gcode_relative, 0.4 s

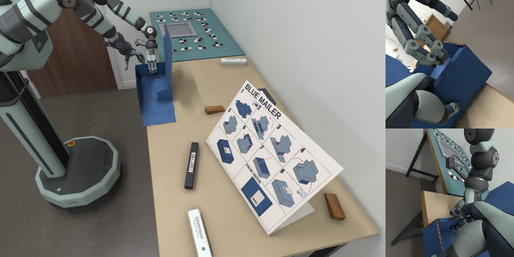R 474 96 885, -10 8 -99, 71 70 -1, 81, tips 13 -11 103, 18 90 104, 4 90 105, -10 90 102. L 562 136 816, 0 -10 -99, 5 99 -10, 3, tips 13 -36 102, 16 -53 104, 3 -52 104, -10 -51 101. Base. Camera 598 -1027 1511, 12 69 -71, 99 -16 1

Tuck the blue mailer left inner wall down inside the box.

T2 G91 G1 X0.0 Y0.0 Z0.0 A0.0 B0.0 C0.0 S0.0
